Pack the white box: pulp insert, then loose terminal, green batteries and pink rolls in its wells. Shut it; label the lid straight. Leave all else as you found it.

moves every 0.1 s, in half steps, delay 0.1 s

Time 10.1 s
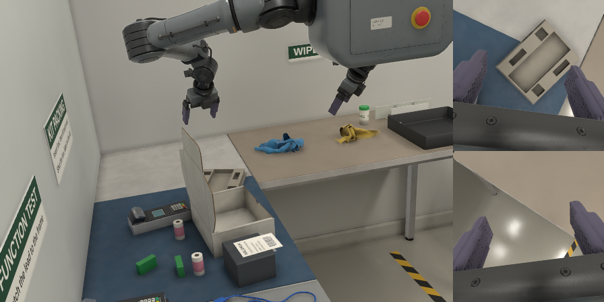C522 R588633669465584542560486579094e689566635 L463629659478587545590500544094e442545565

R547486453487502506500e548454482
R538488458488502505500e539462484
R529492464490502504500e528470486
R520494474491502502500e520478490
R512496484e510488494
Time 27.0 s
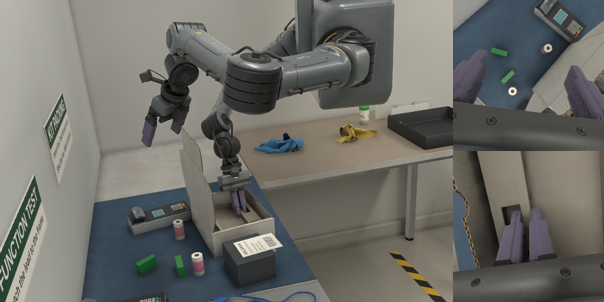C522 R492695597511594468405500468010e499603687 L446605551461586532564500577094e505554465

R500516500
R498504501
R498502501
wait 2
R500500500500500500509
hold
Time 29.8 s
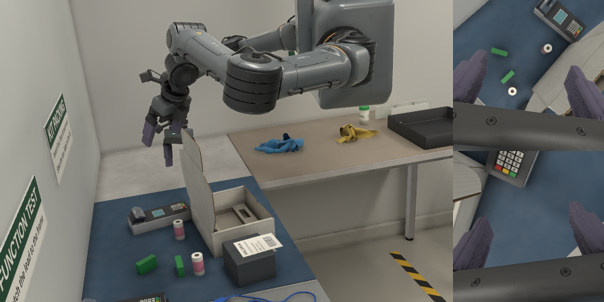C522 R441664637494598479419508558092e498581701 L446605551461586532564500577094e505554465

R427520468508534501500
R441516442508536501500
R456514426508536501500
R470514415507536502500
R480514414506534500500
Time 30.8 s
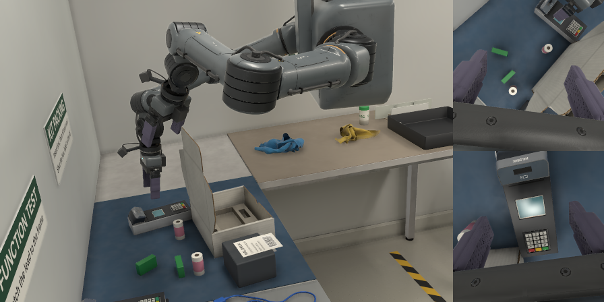C522 R421671608487599495463500593092e482585659 L446605551461587532564500577094e505554465

hold
R502524499
R501550502
R503564500
R503564500
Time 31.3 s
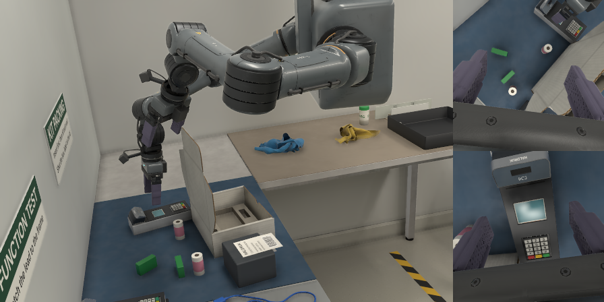C522 R421680608487599495463500593092e483589657 L446605551461586532564500577094e505554465

R500558500
R500552500
R501544502
R500536500
R498522501
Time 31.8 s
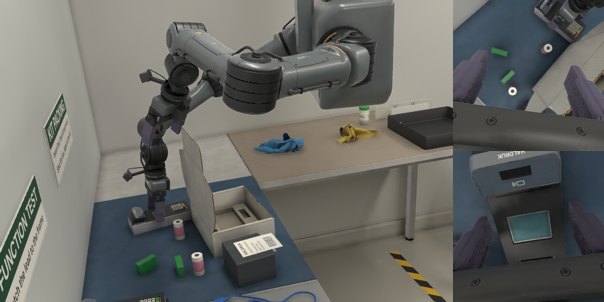C522 R421693608487599495463500593092e484594652 L446605551461586532564500577094e505554465

hold
hold
R500498500500500500460
R500500500500500500460
R500500500500500500460
hold
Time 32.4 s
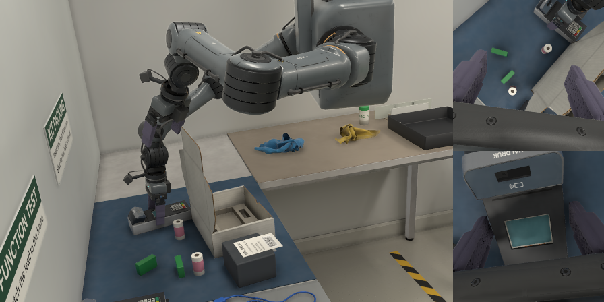C522 R421695608487599495463500593092e485596650 L446605551461586532564500577094e505554465

R500500500500500500460
R500500500500500500490
R500500500500500500490
R500500500500500500490
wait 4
R501478504500502500500
R503458516500506500500
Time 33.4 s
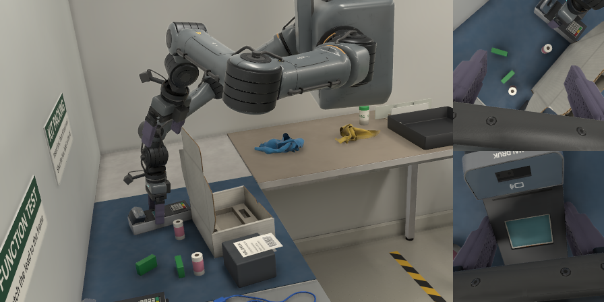C522 R422695608487599495463500593078e485595652 L446605551461586532564500577094e505554465

R508450549500518500500
R519452579500528500500
R528454592500534500500
R533454588500536500500
R538454579500536500500
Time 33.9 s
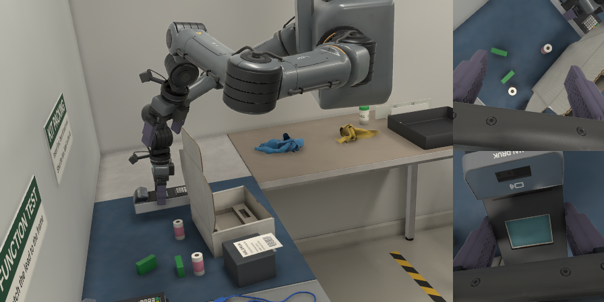C522 R426683623486599498482500598078e487592672 L446605551461586532564500577094e505554465

R541452571500538500500e524474575
R547448557500538497500e517450568
R554444540499536498500e512442556
R562442522500536500500e511434549
R573440507502538499500e505432533
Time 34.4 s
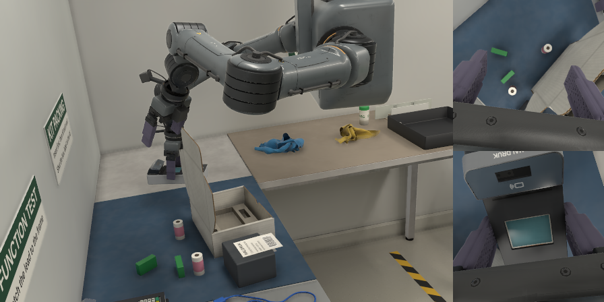C522 R438669641486599502518500598078e493583693 L446605551461586532564500577094e505554465

R581444490500536497500e499434517
R584450471499536498500e491430502
R580460451500538497500e474434470
R568468432500536497500e461438444 Le500500500
R553470418502536499500e454432421
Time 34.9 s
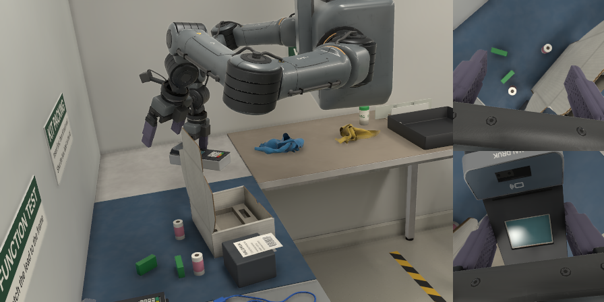C522 R462654634488599507555500584078e490561692 L446605551461586532564500577094e505554465

R544472413502536499500e455432404
R538476410500536500500e463434394
R540482412500538500500e473436391
R537494412499538498500e480460392
R534512414499536498500e482510407
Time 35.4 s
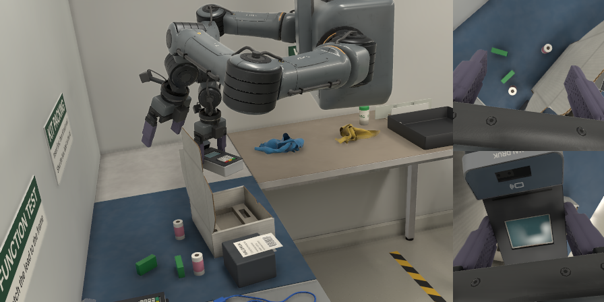C522 R473649613491599511579500562078e481547670 L446605551461587532564500577094e505554465

R531540420500532500500
R529566430500528500500
R520584447498522501500
R512594465498514501500
R507600481500508500500
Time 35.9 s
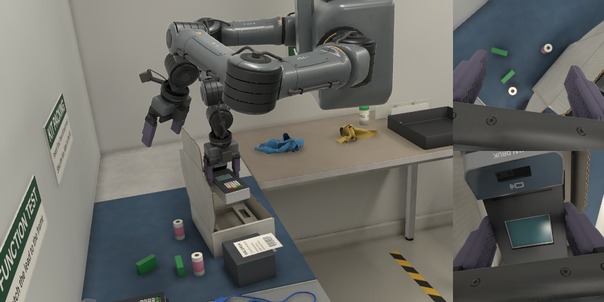C522 R481663592495599513593500536078e478558647 L446605551461587532564500577094e505554465

R504596489500504500500
R500576497e507548483
R498552501e505528490
R498524501
R500504500
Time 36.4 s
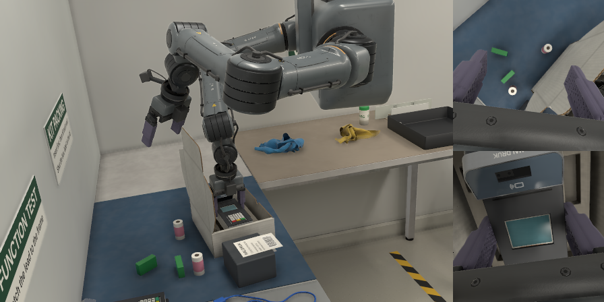C522 R482686590496599513595500532078e479575639 L446605551461586532564500577094e505554465

hold
hold
R498502501499502498500
R498504501
R498506501
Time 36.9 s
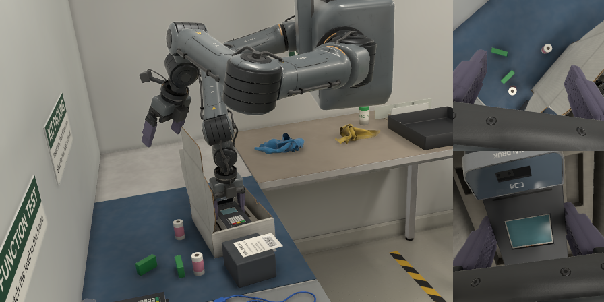C522 R482688590496599513595500532078e479575640 L446605551461586532564500577094e505554465

R500508500
R500508500
R500506500
R500510500
R500516500
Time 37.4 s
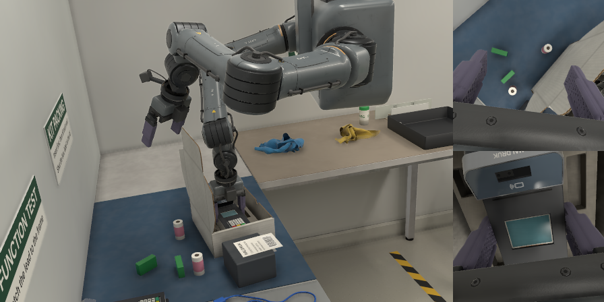C522 R482690590496599513595500532078e479577639 L446605551461586532564500577094e505554465

R500514500
R500508500
R499504498
hold
R500498500
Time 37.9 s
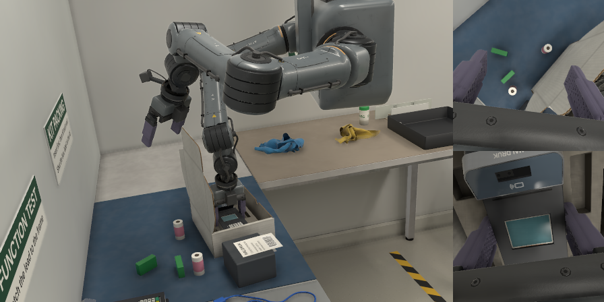C522 R482694590496599513595500532078e480580639 L446605551461586532564500577094e505554465

hold
hold
hold
R500500500500500500513
hold
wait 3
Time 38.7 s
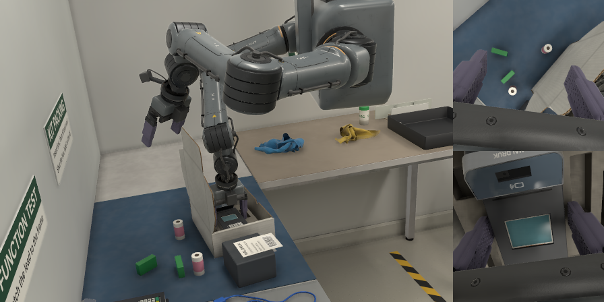C522 R482694590496599513595500532091e480580639 L446605551461586532564500577094e505554465

hold
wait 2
R500474500 L492528497501502502500
R498446501 L485556492503502503496
R495434515501488504500 L479574489503502503500
R490432531504476507500e490436522 L474584488504504505483
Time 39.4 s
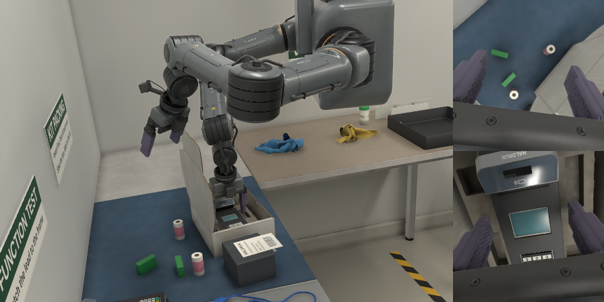C522 R482686590495599513594500533091e479576640 L443613550460586533565500576094e506558464

R485426540507470508500 L474590488505504506500
R480420547509468511500 L474590486505504506477
R480422547508468512500 L474592486504504505500e510540496
R479428545508468509500 L472590487504504505500e509538498
R477430544508468509500 L472590487505504506500e507540502
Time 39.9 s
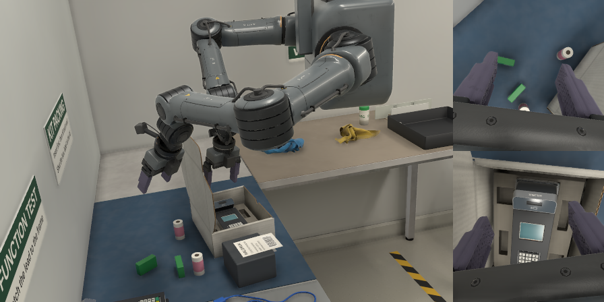C522 R477665602481597515580506560091e478557649 L436639547459583538568500573071e509570461

R478432541509468511500 L475590487504504505500
R475432541509466511500 L475590487504504505500
R472430541509466508500 L474590488505504506500
R468426542509468508500e525434553 L474590488505504506500
R462424542508468509500e532436557 L474588488504504505500
